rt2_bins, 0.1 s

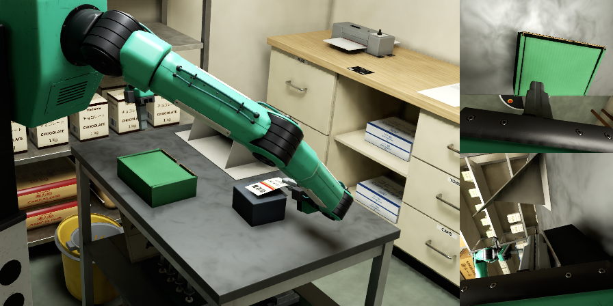R 567 -446 936, 38 91 -17, -7 -16 -98, 0. L 481 25 1007, -9 -24 -97, -35 -90 26, 0. Base. Camera -882 -1183 1763, 76 49 -42, 57 -82 6

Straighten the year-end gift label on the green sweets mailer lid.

0 123 131 134 128 128 128 255 128 128 128 128 128 128 255 128 128 128
